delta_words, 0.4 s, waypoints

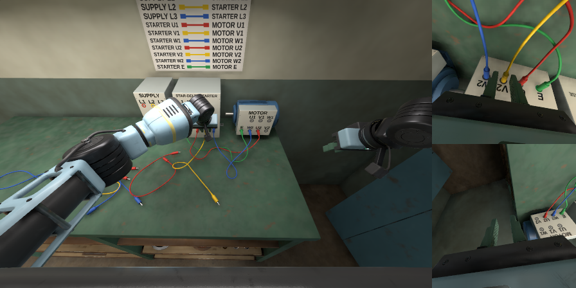R 377 345 312, 1 87 49, -100 -1 5, 26. L -48 449 531, 1 87 49, -100 2 -1, 25. Base. Head 0 46. Camera 1345, 0 72 70, 100 0 0

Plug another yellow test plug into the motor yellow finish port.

R left 13 down 11 near 10 ccw 31 L left 34 up 43 near 43 tipaway 1 B500500500
